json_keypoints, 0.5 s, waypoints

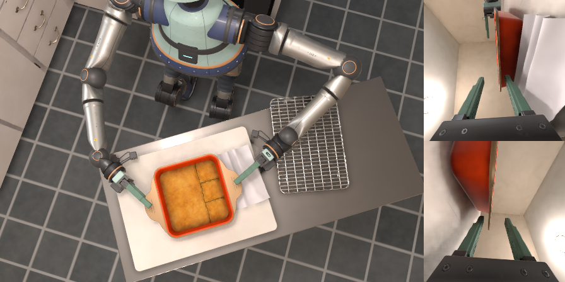R 681 39 75, 43 90 1, -1 0 100, 48. L 529 291 76, 84 -55 2, 1 -3 -100, 47. Camera 632 234 1251, -17 -5 -98, -28 96 0
{"right": {"points": [629.1, -69.6, 73.7, 681.1, 38.9, 40.6, 680.4, 38.6, 108.8]}, "left": {"points": [428.8, 356.1, 74.1, 529.6, 289.9, 42.7, 529.1, 291.6, 110.2]}}

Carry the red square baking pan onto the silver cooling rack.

{"right": {"points": [634.2, -57.8, 75.5, 686.9, 49.8, 43.7, 686.5, 50.4, 105.7]}, "left": {"points": [439.0, 350.0, 75.0, 540.2, 284.3, 46.1, 539.7, 285.8, 108.3]}}
